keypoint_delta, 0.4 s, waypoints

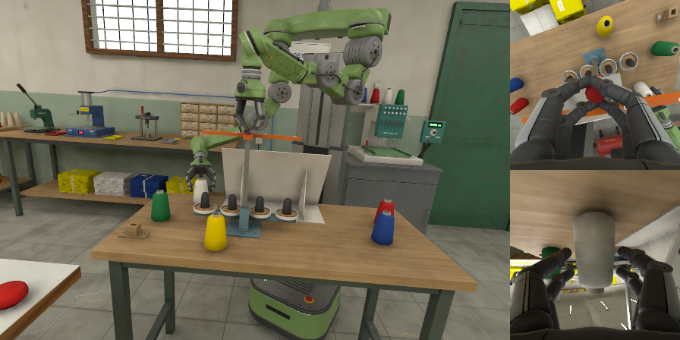R -212 379 1116, 17 59 -79, 98 -1 20, 68, tips 18 -42 147, 18 42 146, -18 42 147, -18 -42 146. L -14 92 868, 0 100 0, -93 0 36, 0, tips 22 -1 141, 18 -12 147, -18 -1 143, -18 11 145. Base. Camera 452, 1 25 97, 100 -6 0

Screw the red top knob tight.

R500501502514496502484498496t500508500i500492500m500492500r500508500 L499498501434500525565500474t496546506i500468499m500455503r500531501 B500500500
